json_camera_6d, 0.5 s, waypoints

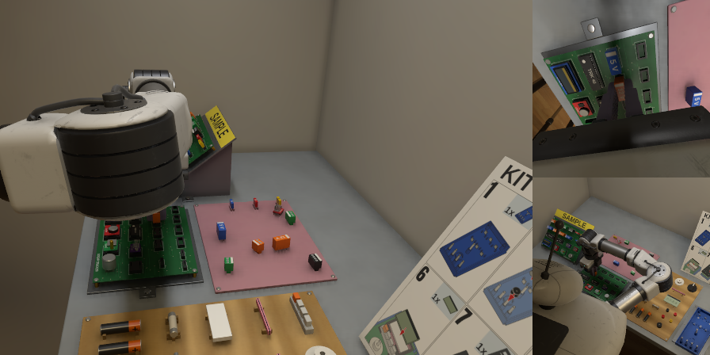R -199 63 808, -7 90 42, 96 -4 27, 12. Camera 1293, 7 -91 -41
{"arm": {"position": [-0.199, 0.063, 0.808], "rotation": [-0.259, -0.424, 0.868, 0.963, -0.045, 0.265], "gripper": 0.012}}

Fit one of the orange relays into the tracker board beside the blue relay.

{"arm": {"position": [-0.200, 0.071, 0.811], "rotation": [-0.259, -0.420, 0.870, 0.963, -0.039, 0.267], "gripper": 0.000}}
